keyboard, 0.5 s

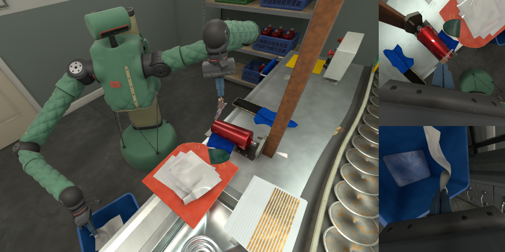R -500 927 250, 31 83 -46, 47 -55 -69, 2. L 98 419 597, 12 98 -17, -99 14 10, 1. Camera 1441, -4 71 70, 100 6 0

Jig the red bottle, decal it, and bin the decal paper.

R> f3 s1 x2 L> x1
